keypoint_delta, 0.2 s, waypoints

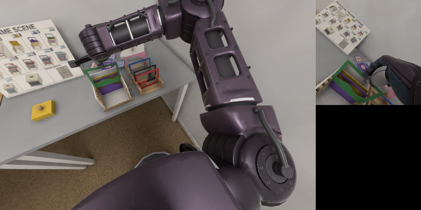R -249 301 385, -16 97 17, -50 -23 83, 0, tips 12 36 104, 19 45 105, 5 44 105, -9 36 47, -18 35 42. Base. Camera 501, 0 85 52, 100 0 0

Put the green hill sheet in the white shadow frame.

R485564494515500506515500506t505536475i496479488m498478485r500500500l500500500 B500499500
